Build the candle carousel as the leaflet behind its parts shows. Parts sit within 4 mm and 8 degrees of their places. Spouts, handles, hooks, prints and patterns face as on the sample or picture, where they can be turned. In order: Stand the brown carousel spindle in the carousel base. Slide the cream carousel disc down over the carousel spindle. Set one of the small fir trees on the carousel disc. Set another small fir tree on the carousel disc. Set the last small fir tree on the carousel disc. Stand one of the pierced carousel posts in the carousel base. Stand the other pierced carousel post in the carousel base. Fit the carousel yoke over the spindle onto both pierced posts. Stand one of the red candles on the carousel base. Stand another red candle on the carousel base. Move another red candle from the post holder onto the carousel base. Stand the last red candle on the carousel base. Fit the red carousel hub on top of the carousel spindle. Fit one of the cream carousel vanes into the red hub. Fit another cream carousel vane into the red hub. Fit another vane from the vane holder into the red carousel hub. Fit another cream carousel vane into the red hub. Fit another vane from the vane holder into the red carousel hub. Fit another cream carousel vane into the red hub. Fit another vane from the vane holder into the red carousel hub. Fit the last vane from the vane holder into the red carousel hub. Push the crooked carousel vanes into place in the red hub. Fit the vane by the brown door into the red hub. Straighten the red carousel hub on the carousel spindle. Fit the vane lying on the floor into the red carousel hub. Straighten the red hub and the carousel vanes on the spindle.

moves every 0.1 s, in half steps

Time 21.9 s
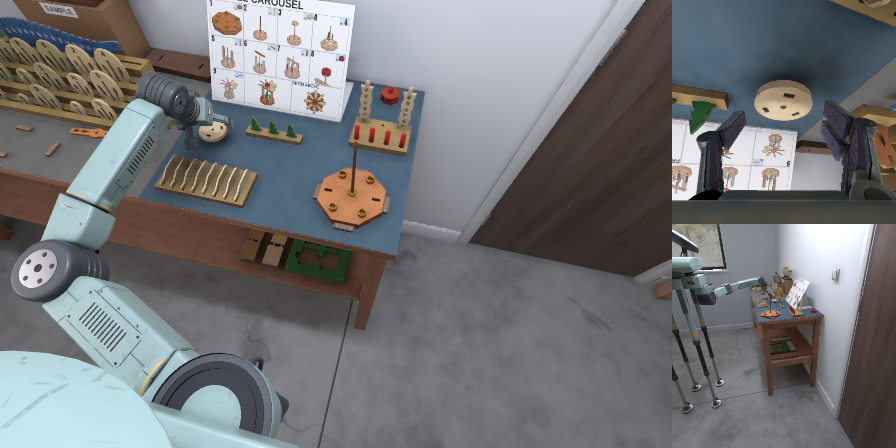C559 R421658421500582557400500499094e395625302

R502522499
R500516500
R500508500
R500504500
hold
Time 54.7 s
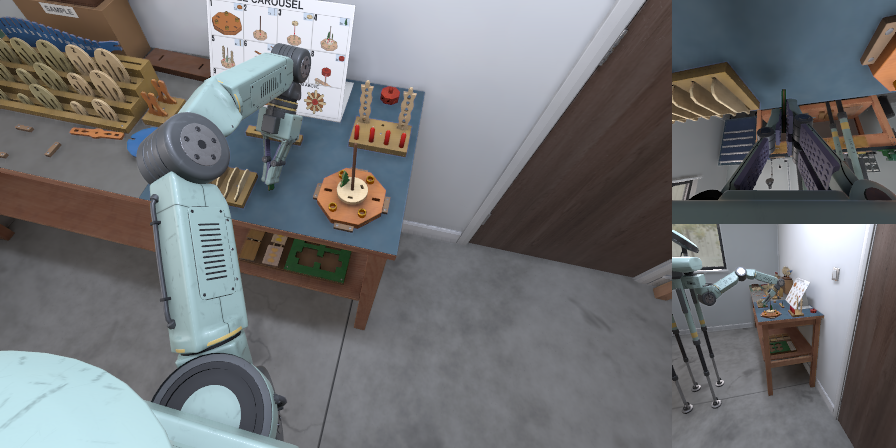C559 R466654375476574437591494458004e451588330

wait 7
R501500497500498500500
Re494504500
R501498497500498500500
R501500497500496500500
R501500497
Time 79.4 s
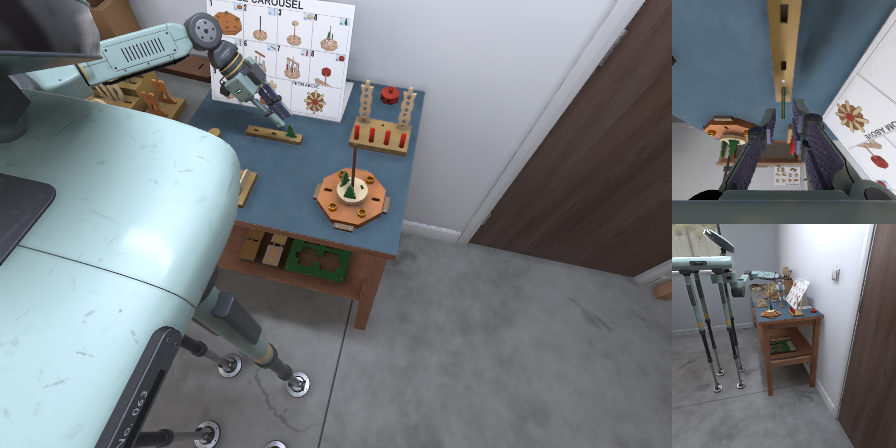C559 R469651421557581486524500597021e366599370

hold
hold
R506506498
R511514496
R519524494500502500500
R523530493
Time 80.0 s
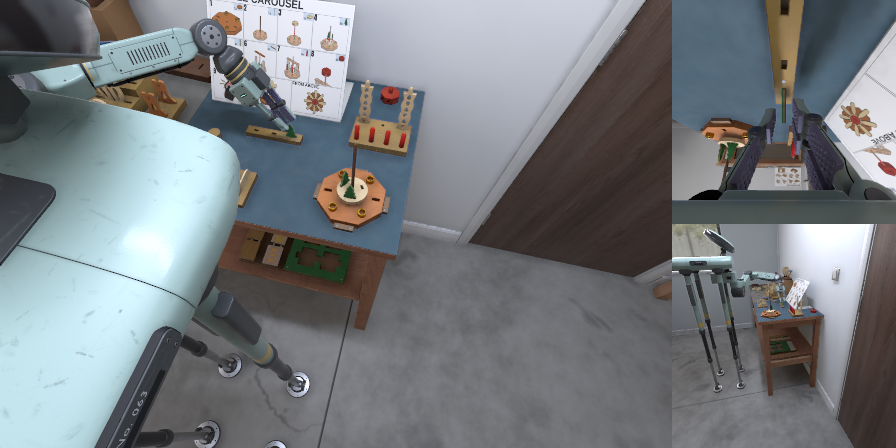C559 R472655420557581485525500597021e366600372

R521526493
R513518496
R508510498
R504506499
hold
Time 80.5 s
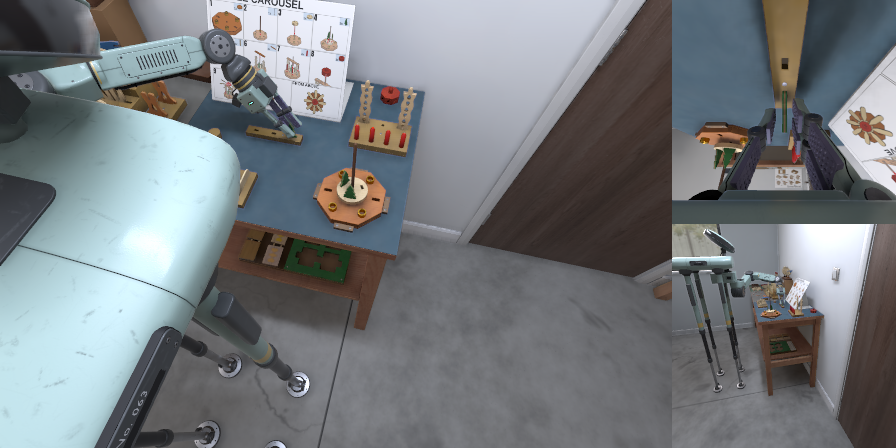C559 R474658419557581485525500597021e368601374

hold
R500500500500500500479
hold
hold
hold
hold
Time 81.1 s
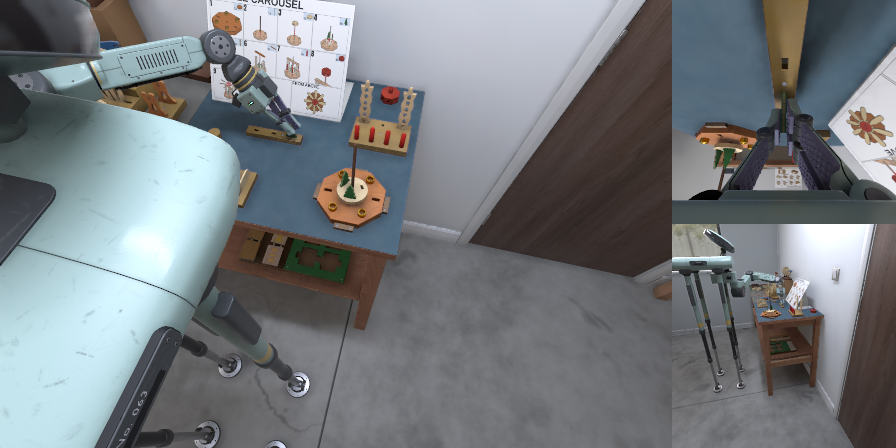C559 R475658419557581485525500597005e368601374

hold
hold
hold
hold
hold
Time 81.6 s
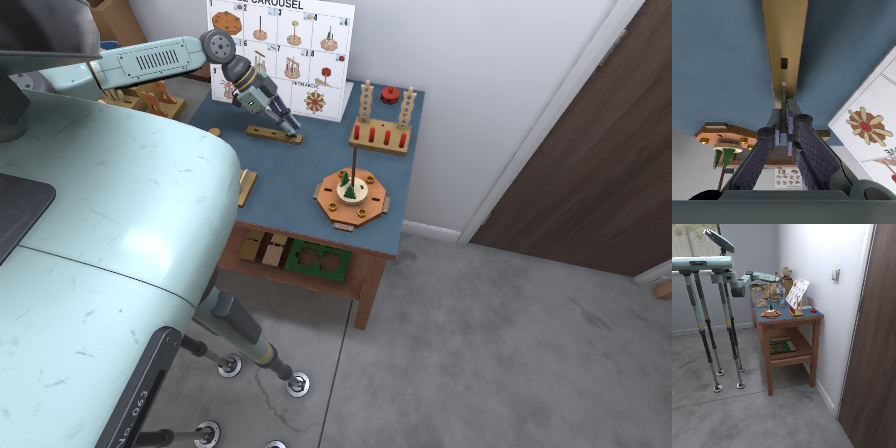C559 R475659419557581486525500597005e368601374

hold
hold
R500488500
R503474497
R519462488500502500500
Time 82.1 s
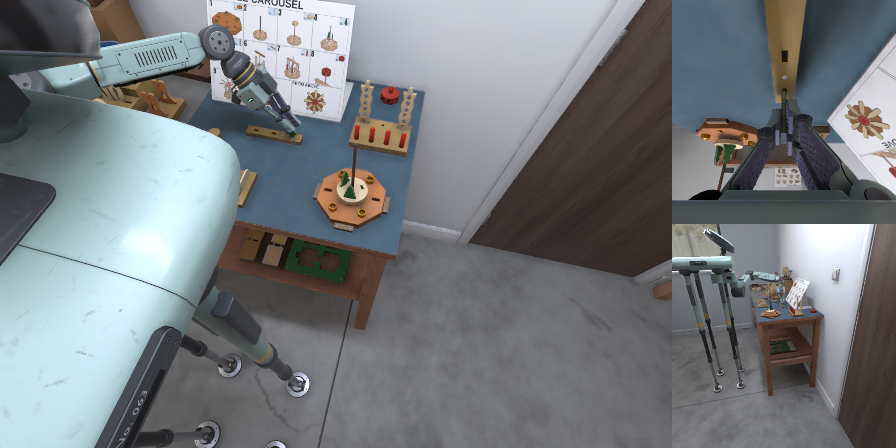C559 R475655419557581486525500597004e368600374

R539456477498508501500
R557466467496520501500
R567478461496532501500e547502556
R568486457496538501500e554514564
R567486460496538499500e559510561
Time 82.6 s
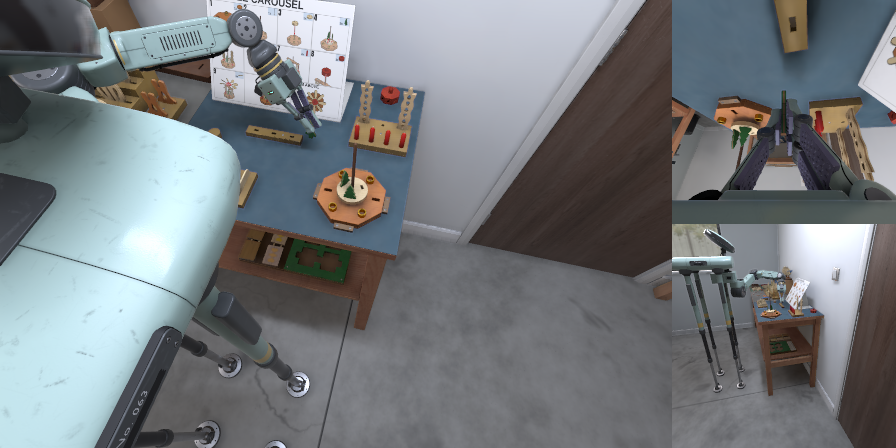C559 R490648410551581471547503588004e378598384

R567484460496538499500e567504558
R565486460496538501500e573508558
R564486458496538501500e576504553
R563488454496538501500e581504550
R556488451497536503500e579502542
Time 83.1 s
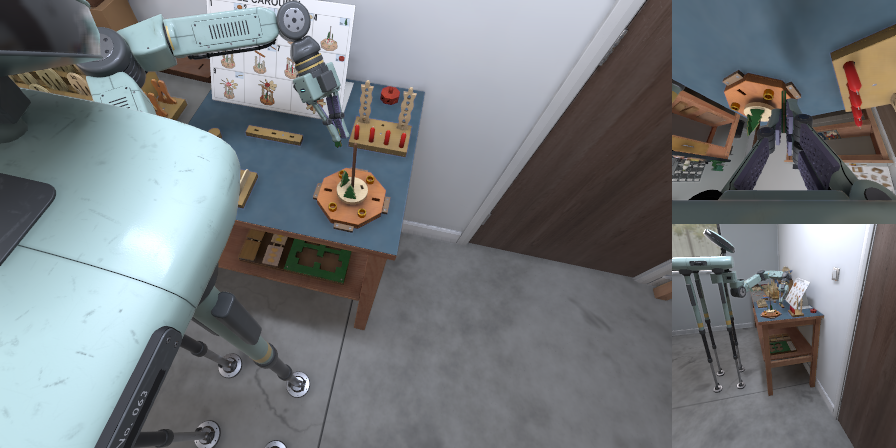C559 R507644398536580452574506567004e397599398

R552488445497536503500
R546488439496538501500
R540490435496538501500
R531492433497536503500
R526494431499536503500
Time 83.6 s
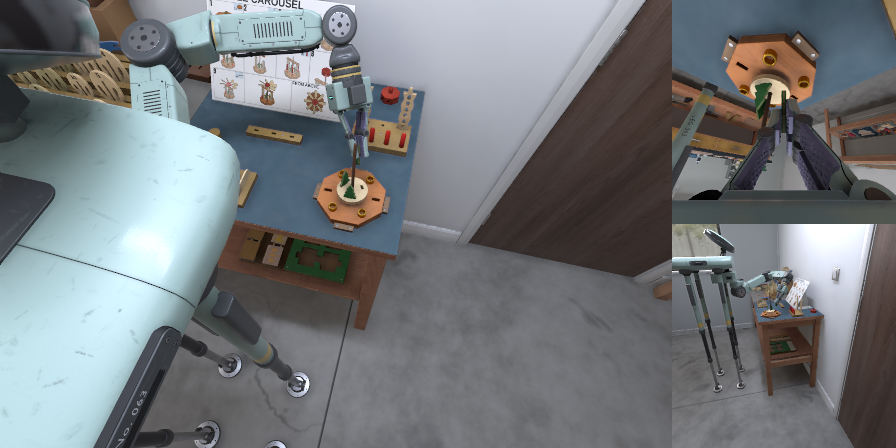C559 R518642382515579441592510538004e417599406

R523506436499530503500
R520520445499522503500
R512530467498512501500
R505526488500504500500
R500516500
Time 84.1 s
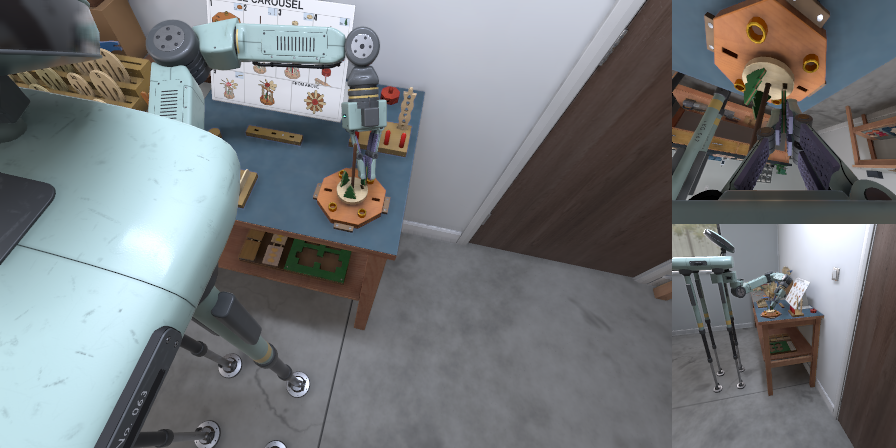C559 R521647372506579439596512525004e427601408

R498508501
R500504500
hold
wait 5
R500504500502498499500
R500510500503498501500
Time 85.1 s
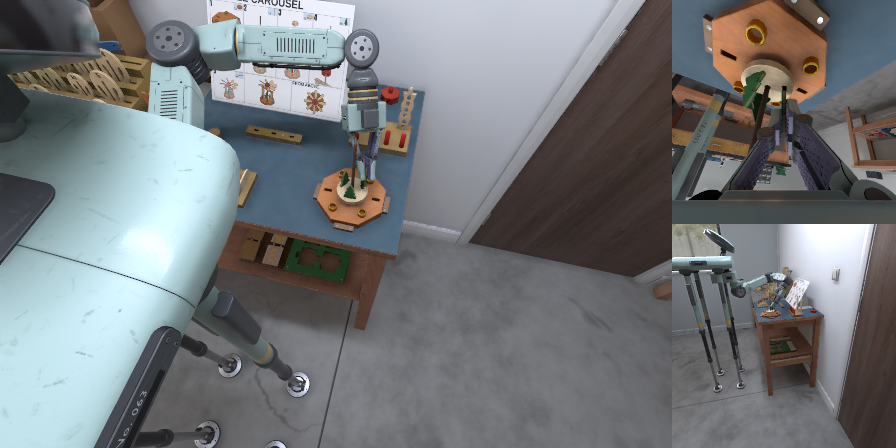C559 R521648372507579440596511525004e427601408

R500512500503498501500
R502510499
R503512501499500504500
R504516501497500509500
R504520501496500514500
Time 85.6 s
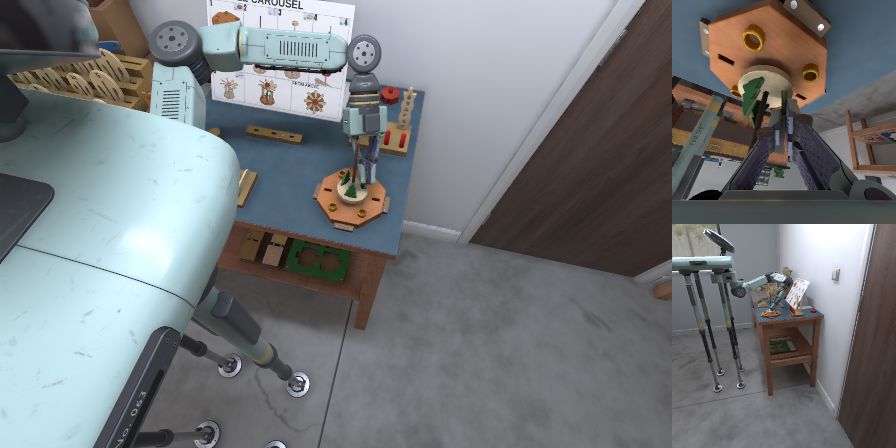C559 R522650372504579439595515526004e429601409

R504524501498500513500
R503528501499500509500
R500534500499500504500
R498538501501500504500
R498532501501500504500
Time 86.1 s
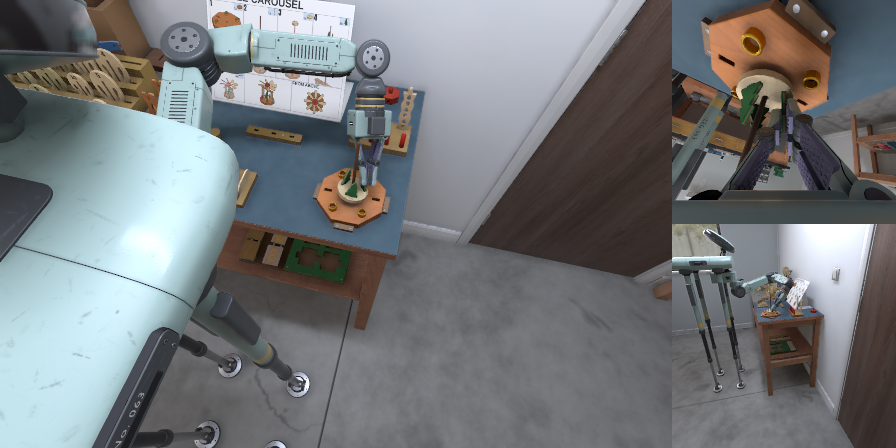C559 R522653372498578437594523525004e433602409

R498528501
hold
hold
R497520499504500494500
R496510499507500489500
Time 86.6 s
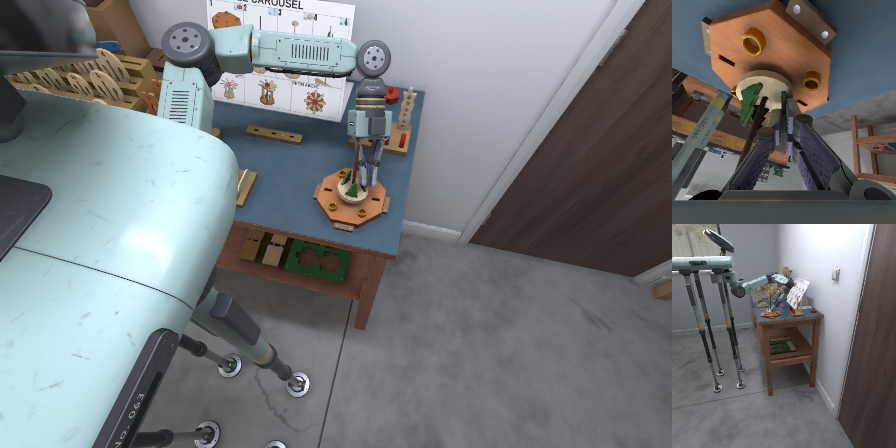C559 R522653372499578437594522526004e433602409

R495500497508500485500
R493494498507500483500
R491490499507500477500
R489490497508500474500
R491494499505500482500
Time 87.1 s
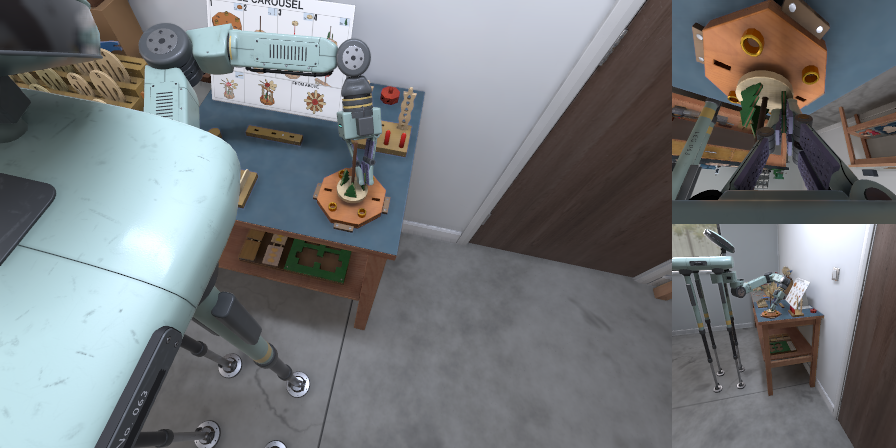C559 R520651372513581443596503527004e422602408

R497500499502500493510
R500502500500502500507
hold
hold
R500500500
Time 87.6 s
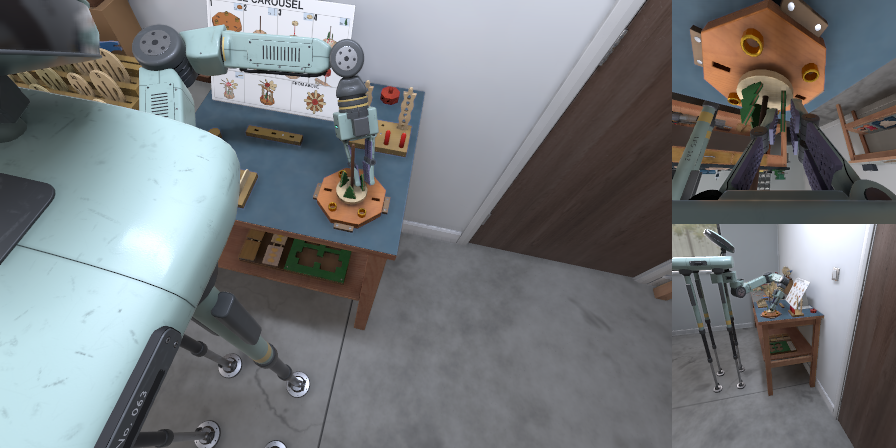C559 R520651372516581443596500526016e420603408

hold
hold
hold
hold
R498490507
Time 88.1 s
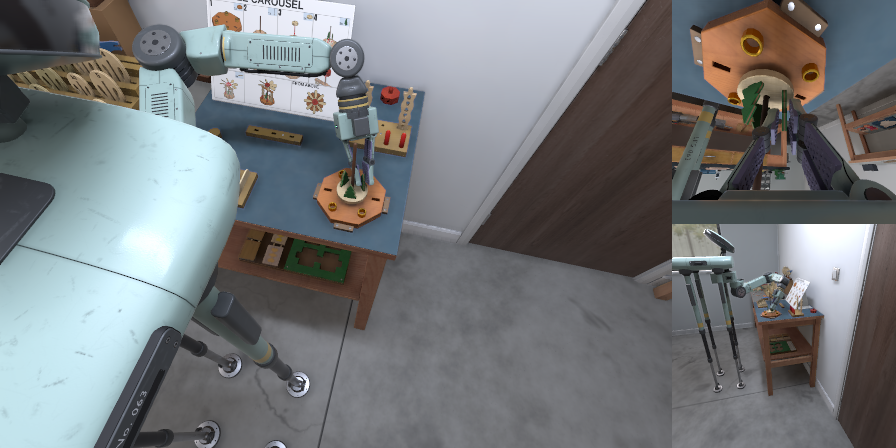C559 R520651372515581443596500526013e420603408

R497478516
R494462527
R495454537500500500510
R504454545503508501500
R513460548504520501500
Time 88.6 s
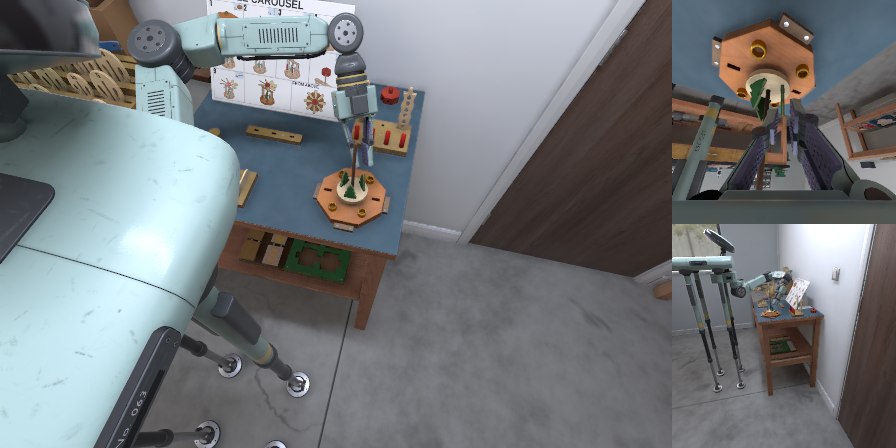C559 R519642380514581444597500525017e421599407

R521474539509530501500
R521486533511536503500
R517492526511538503500
R516490524511536501500
R516490524512536498500
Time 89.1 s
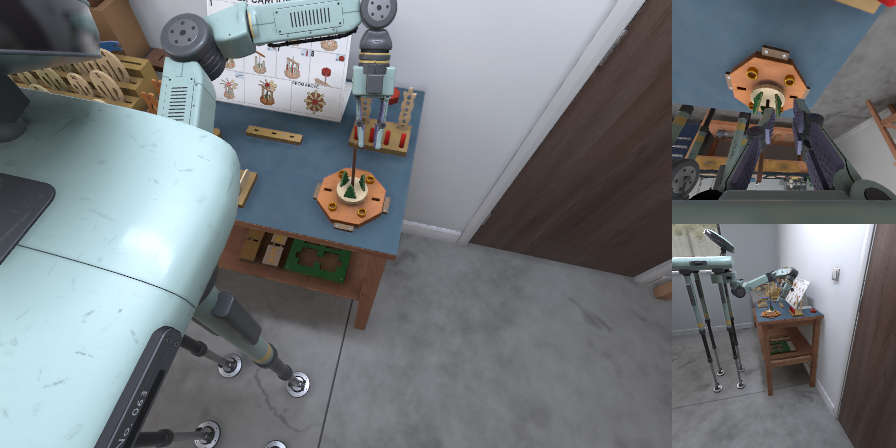C559 R524637388497586449600500494023e437597408

R519490525512538498500
R517492526512538498500
R519490525511538496500
R517490526511536496500
R517490526511536494500
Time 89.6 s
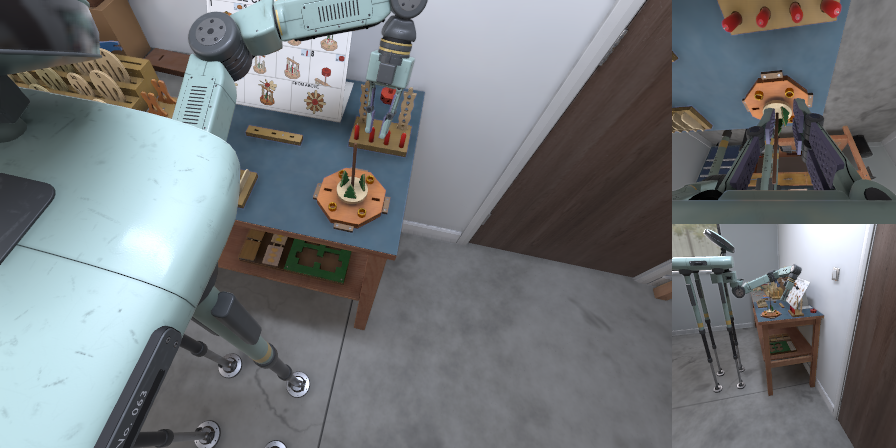C559 R528634395484591461592500461023e451596406

R519490525511538494500
R519490525511538494500
R518490524511536494500
R517490526510536493500
R519490525508536491500
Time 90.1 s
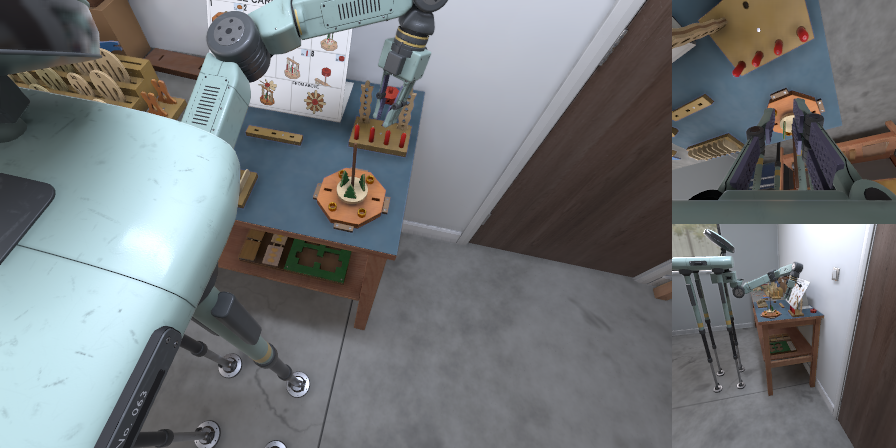C559 R533631402478595476574500433023e460594404

R517490526508536491500
R519490525508538491500
R519490525508536491500
R519488525507538489500
R519490525507536489500
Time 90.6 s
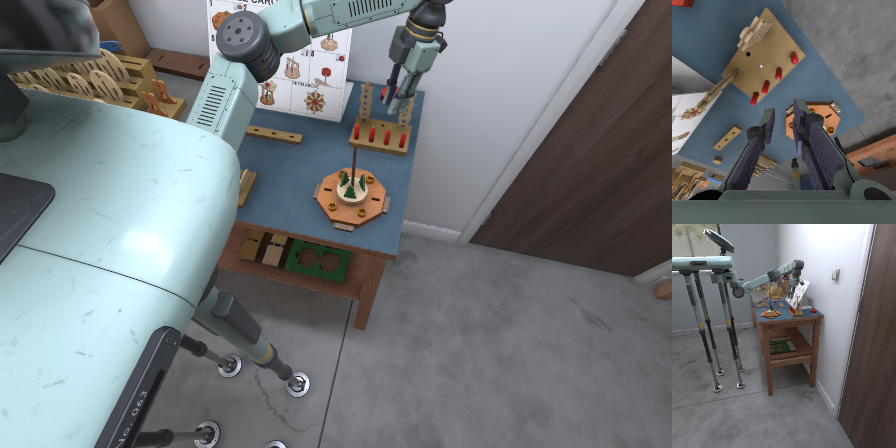C559 R538629409480597489547500412023e464593402

R519490525505536490500
R519490525503536489500
R518490524503536489500
R519490525503538489500
R521488525503538489500
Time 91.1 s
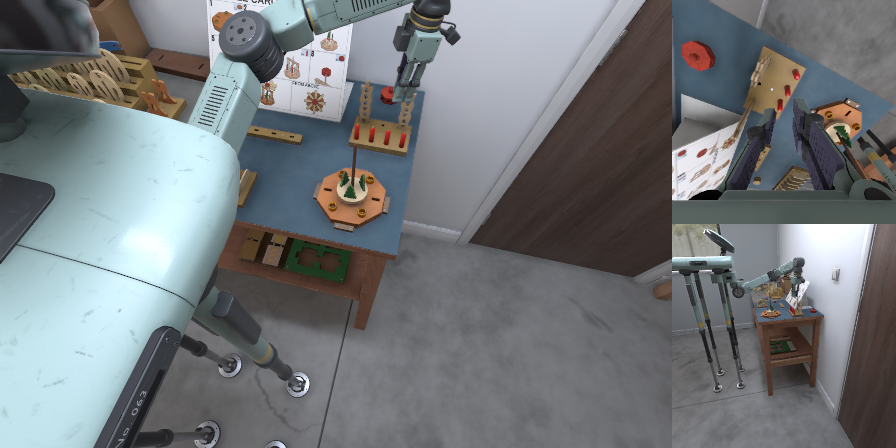C559 R543626416488599497516499401023e466593401

R521490525503536489500
R519490525500536487500
R519490525500536487500
R521494531499534490500
R522500529499528492500
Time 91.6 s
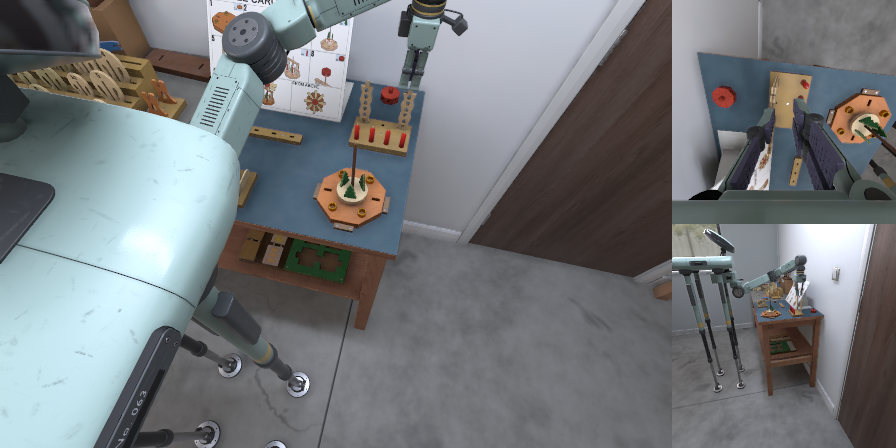C559 R548623423498600500483499401023e468593400

R517512520
R510518511501506497500
R504516505
R501510502
hold
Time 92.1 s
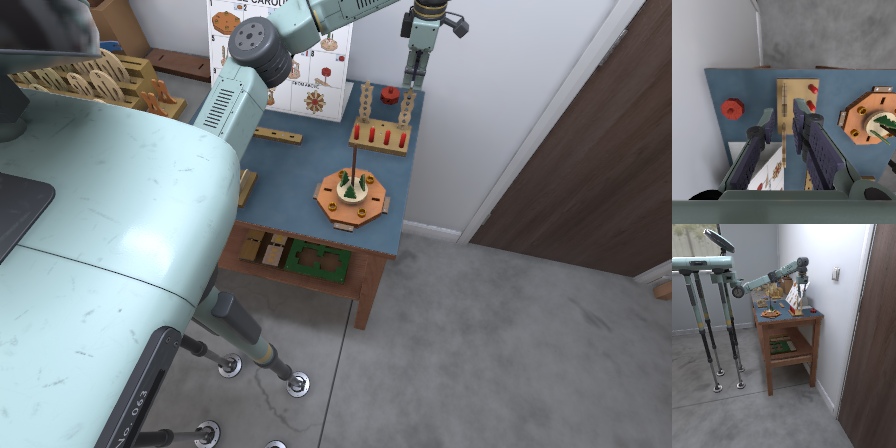C559 R551626426500600500476500403023e469595401

hold
hold
R500506500
R500514500
R500526500
R500534500
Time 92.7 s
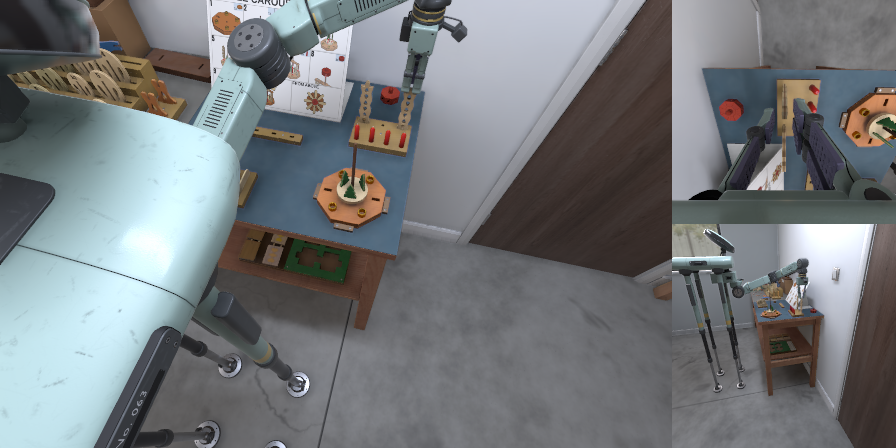C559 R551629426500600500476500403023e468597402

R500538500
R500538500
R500528500
R500520500
R500510500
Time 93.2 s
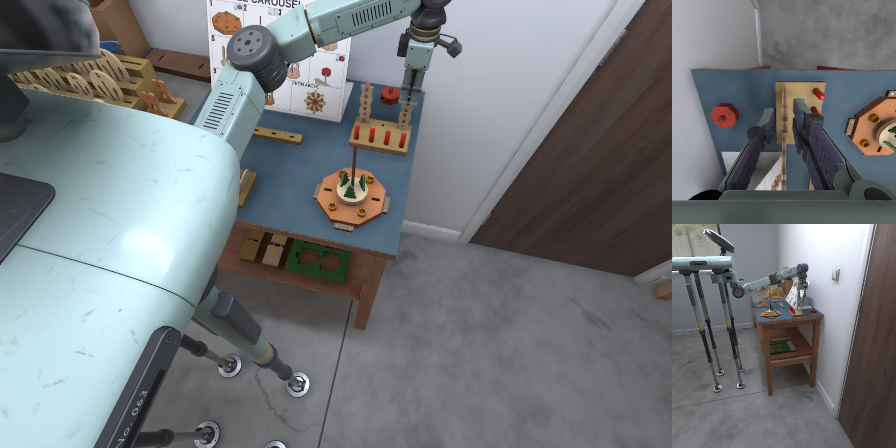C559 R551637426500600500476500403023e467601404

R500506500
R500502500
R500502500500500500477
R500500500
hold
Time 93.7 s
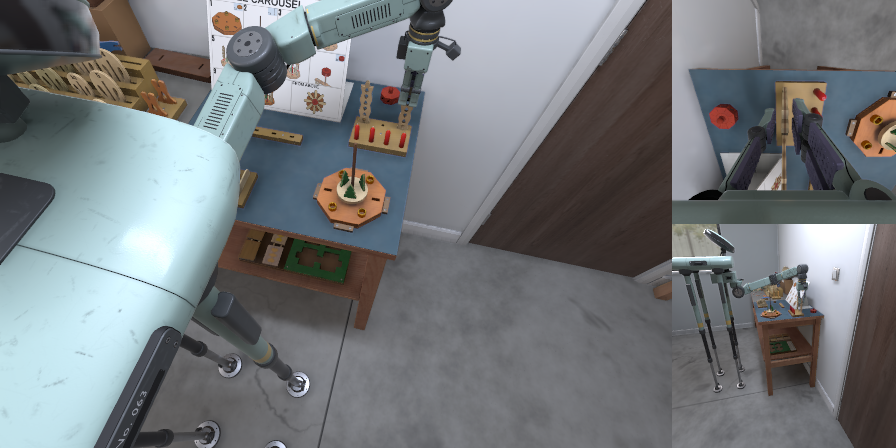C559 R551638426500600500476500403018e466601404

hold
hold
hold
hold
hold
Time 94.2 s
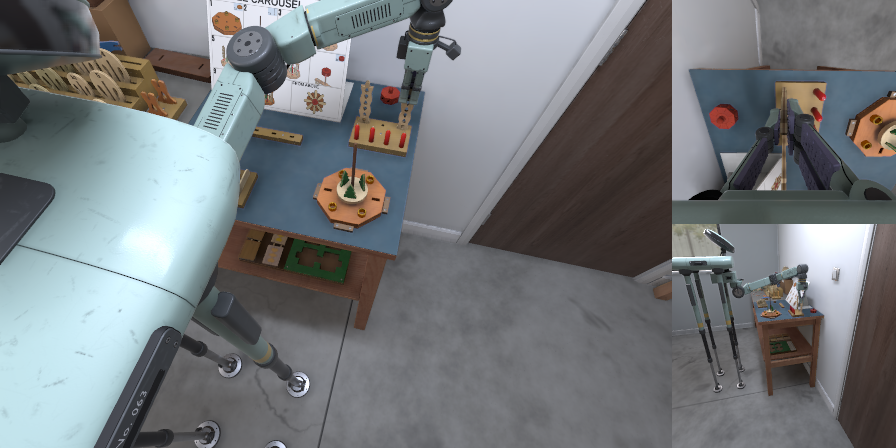C559 R551638426500600500476500403007e466601404

hold
hold
hold
hold
R500488500
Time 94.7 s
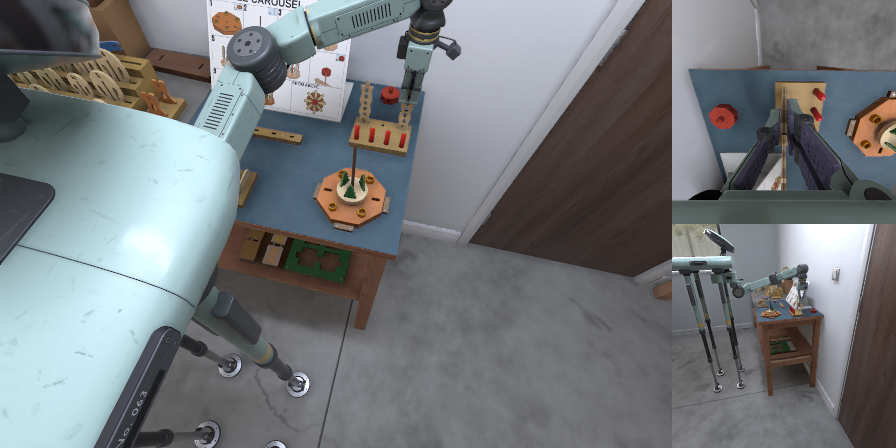C559 R551638426500600500476500403006e466601404

R499474498
R496452489
R490438476
R482434449
R472442427
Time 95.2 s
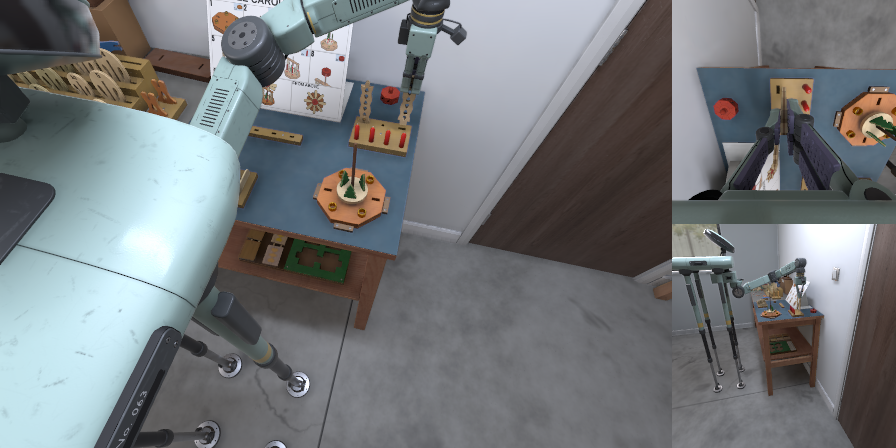C559 R549626420501600500476501403006e465595402

R467450412
R464460407
R462474403
R462488401
R463500398
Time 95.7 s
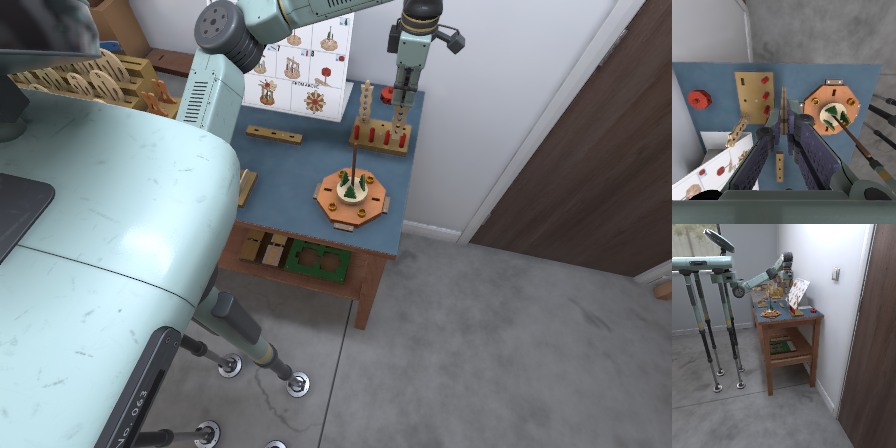C559 R540617396501600501476501403006e455589402

R462508397
R462512397
R462514401
R469524416
R478536438
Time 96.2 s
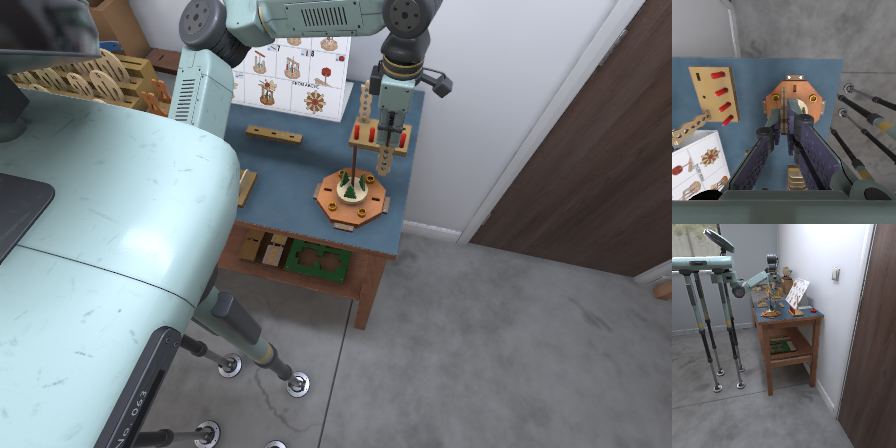C559 R530620370501600501476501403006e450587402

R487538466
R494530487
R499518498
R502508499
hold
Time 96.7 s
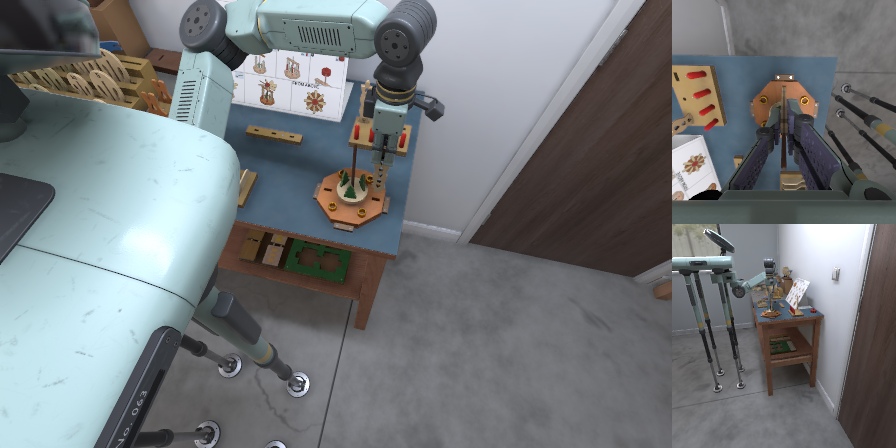C559 R529627366500600500476500403006e449589403

hold
hold
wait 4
R498518501
R498532501498502501500
R500536500
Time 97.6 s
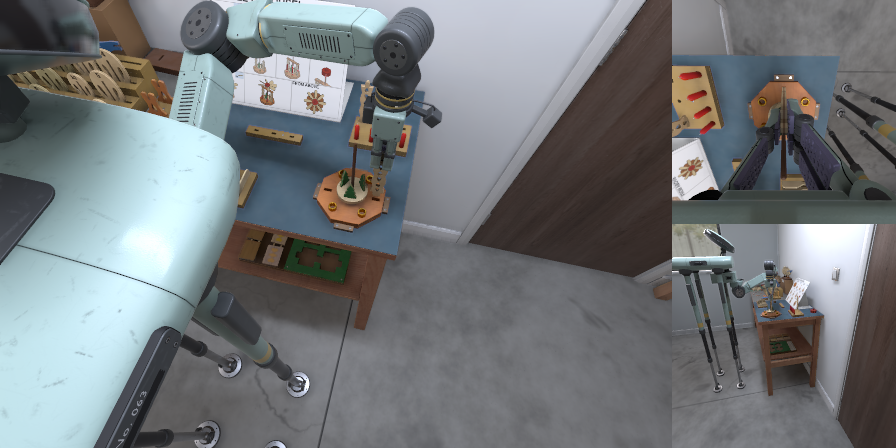C559 R528631366500600499475499403006e449590404

R500528500
R500522500
R500516500
R500516500
R500518500
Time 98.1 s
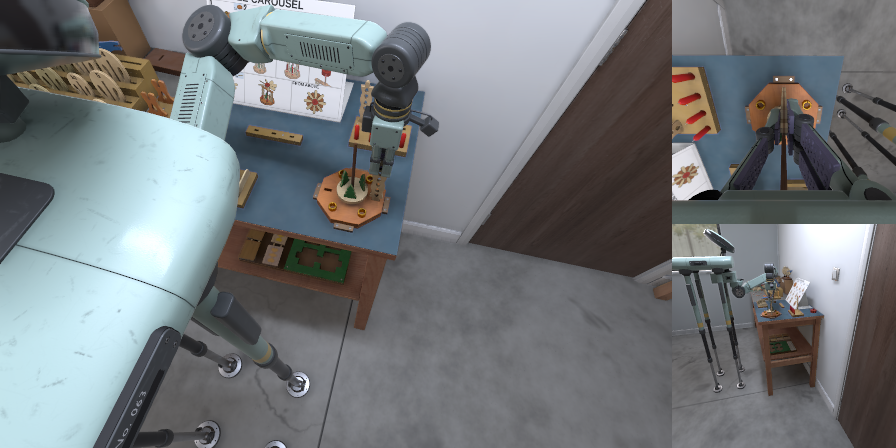C559 R528635366500600500475500403006e449593405

R500524500
R500532500
hold
hold
hold
R501518502
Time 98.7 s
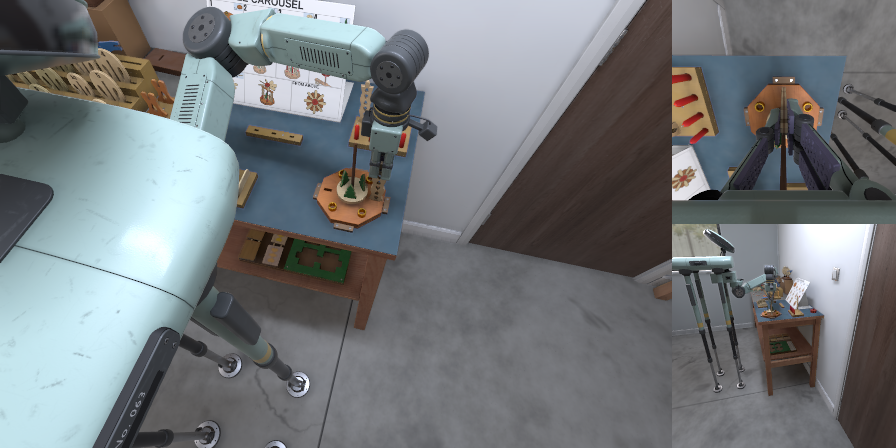C559 R528638366500600500475500403006e449594406

R501524502
hold
R500520500500500500500
hold
hold
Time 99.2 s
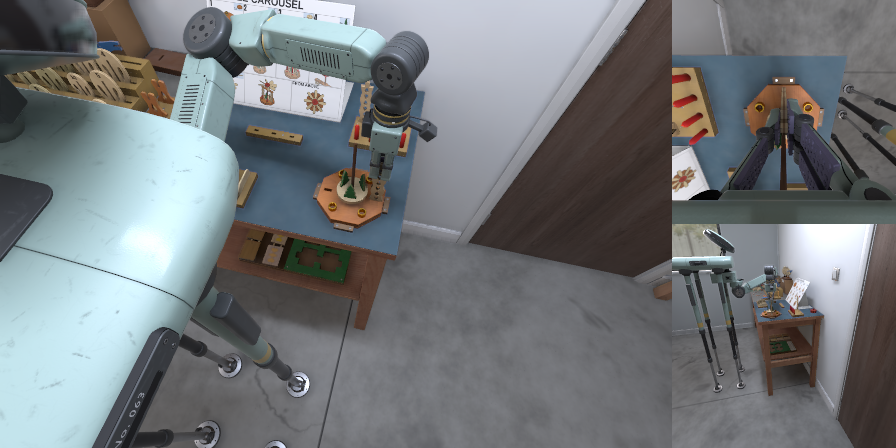C559 R528638366500600500475500403006e449594406

R499512503
R499504503
R498502501
R500502500500500500515
hold
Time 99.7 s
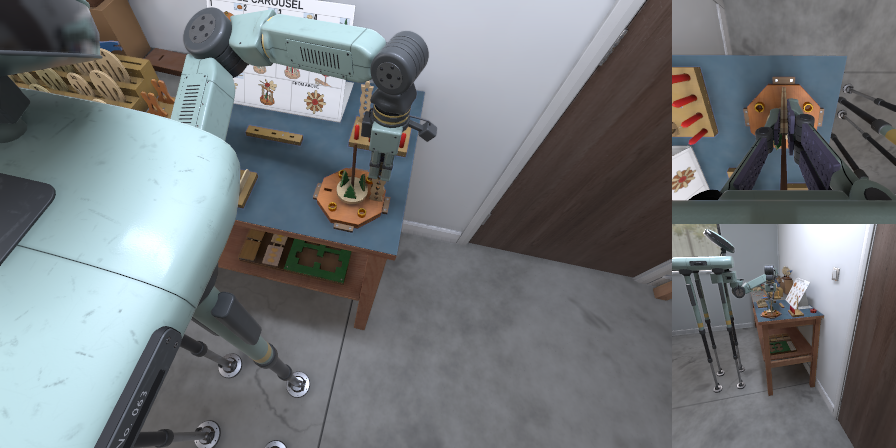C559 R528638366500600499475500403010e449594406

hold
hold
hold
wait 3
R500488500
R500474500
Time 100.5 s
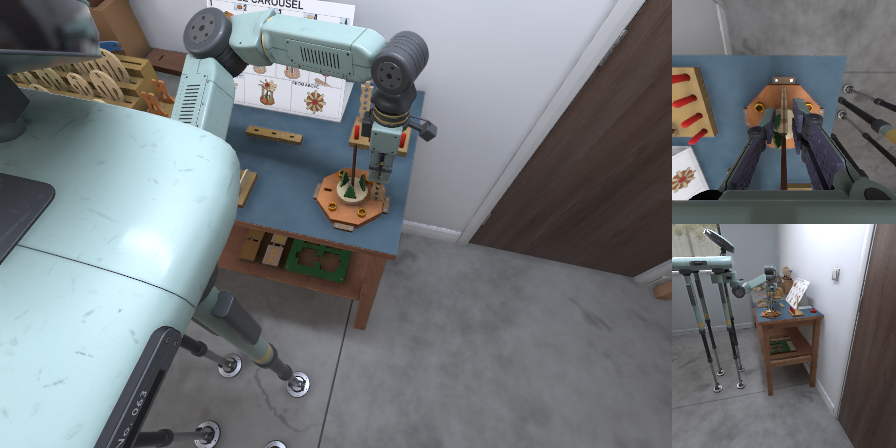C559 R528638366500600499475499403022e449594406

R500456500
R499446503500500500503
R500440513500500500503
R499444530500500500503
R496464560
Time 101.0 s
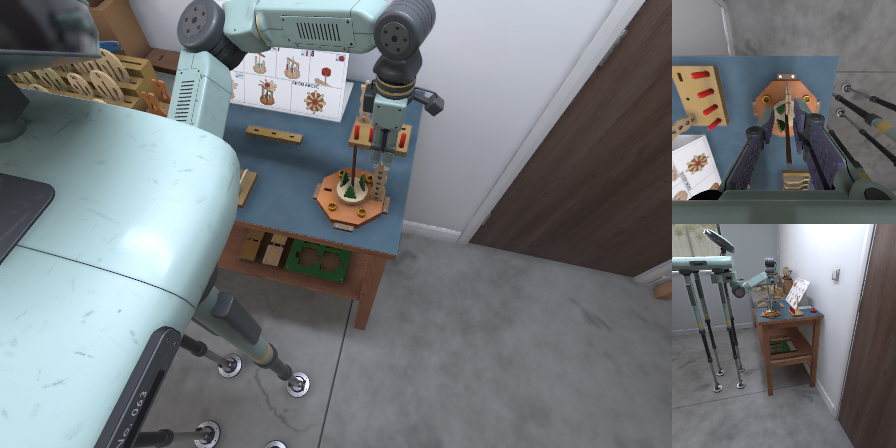C559 R528624369500600499475499403025e448588403

R495486588
R494498605
R495498609
R494498607e486520509
R494500605e492518507
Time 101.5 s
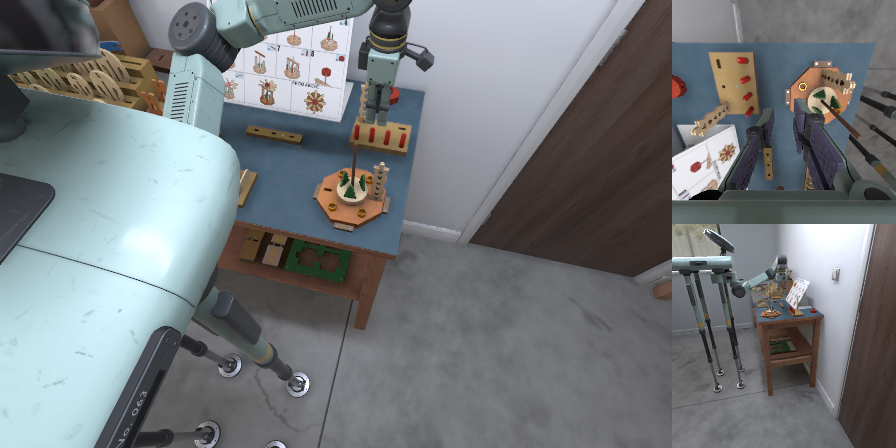C559 R527622395500600499475499403025e443592406

R494500605e496514506
R494500607e499504503
R493500603e498482494
R495500602504500501500e504480492
R495506588e508496498
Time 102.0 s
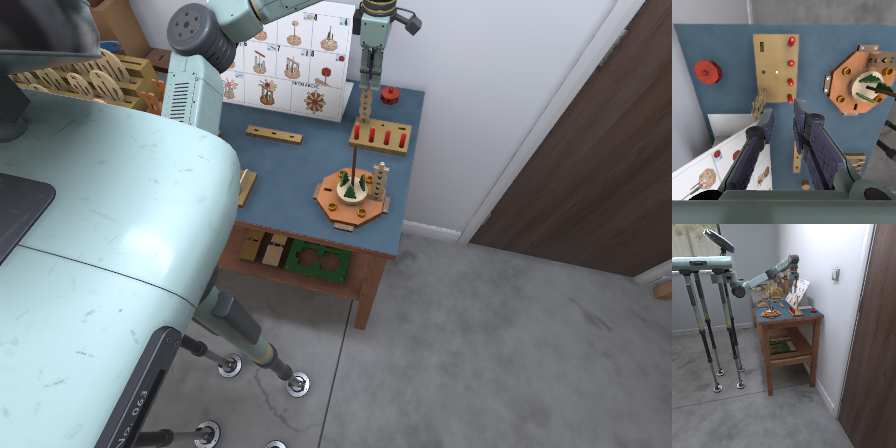C559 R525621422500600499475499403025e442592405

R497514570
R500522544
R501520516
R501516502
R500508500
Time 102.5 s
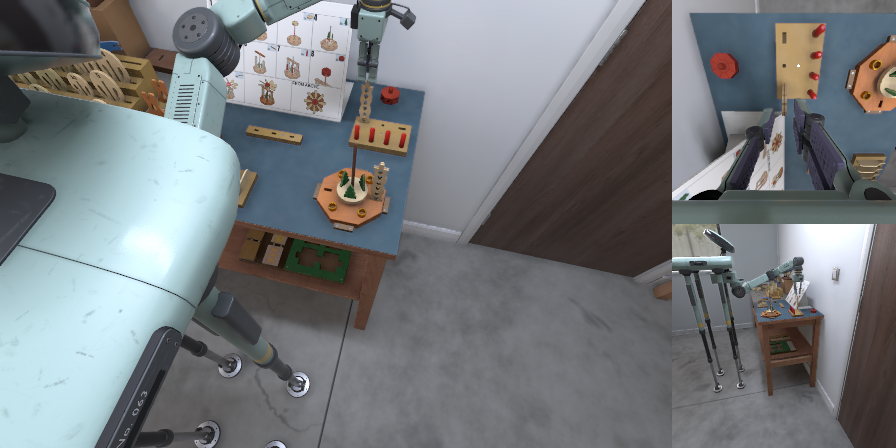C559 R525626432500600500475500403025e443594406

R500504500500500500500
hold
hold
hold
R500506500
R500514500
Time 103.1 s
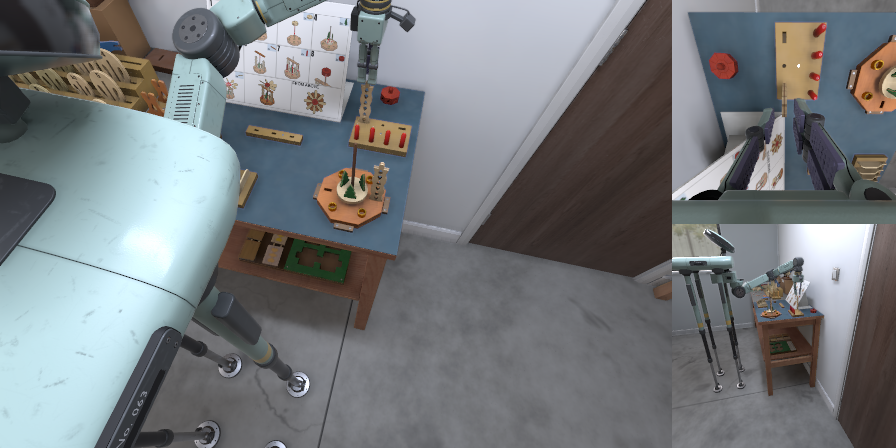C559 R525627432500600500475500403025e443595406

R500526500
R502534499500498500500
R502538499
R502536499
R500530500
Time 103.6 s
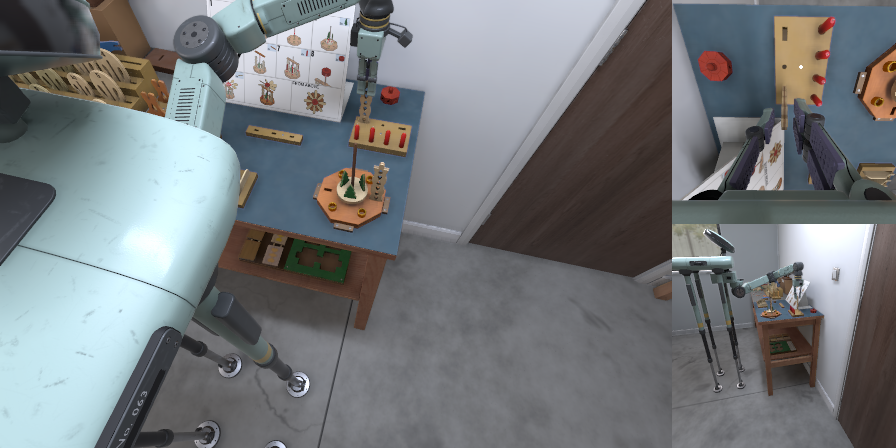C559 R525636432500600500476500403025e442599408

R500520500
R500512500
R500506500
hold
R500500500500500500476
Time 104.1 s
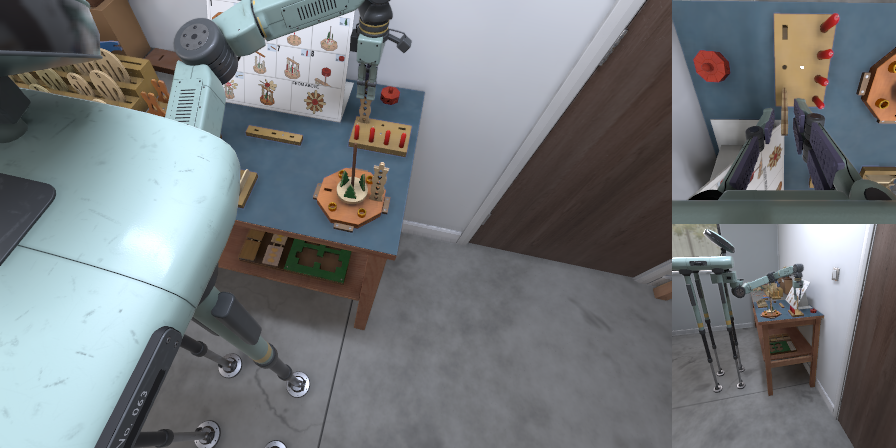C559 R525638432500600500476500403024e441600408

hold
R500500500
hold
hold
hold
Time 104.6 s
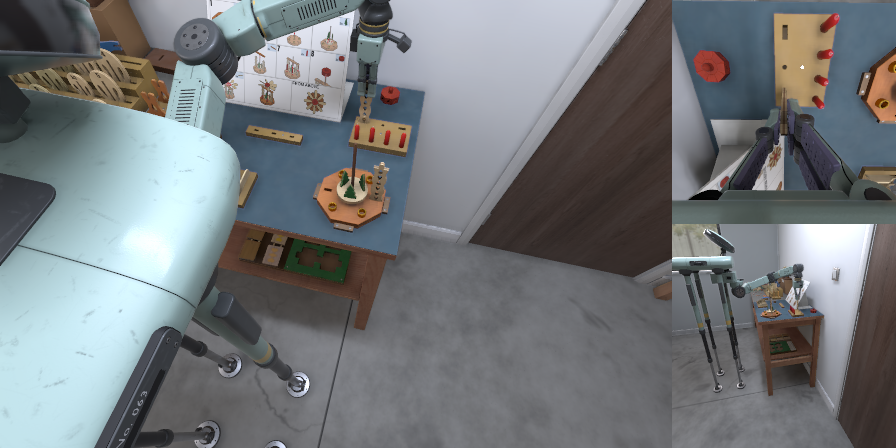C559 R525638432500600500476500403007e441600408

hold
hold
hold
hold
hold
